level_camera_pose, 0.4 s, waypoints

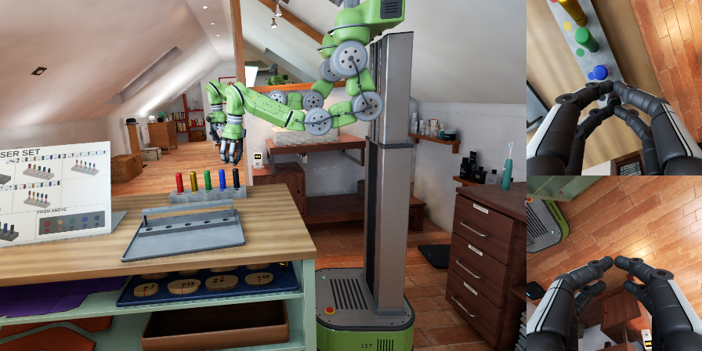R -230 194 1513, 2 99 10, -91 -3 42, 0, tips 18 -8 146, 18 8 147, -18 20 147, -18 -20 147. L -142 230 1132, -19 98 8, 37 0 93, 0, tips 18 5 147, 18 -8 147, -18 -6 146, -18 6 146. Base. Camera 369, -2 25 97, 100 7 0
R442549628502599510409497542000t500500500i500500500m500500500r500500500 L464558533481598508537500593000t500500500i500500500m500500500r500500500 B500500500

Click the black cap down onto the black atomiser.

Rm500500501 L464562533t500496498i500505497m500504498r500496499
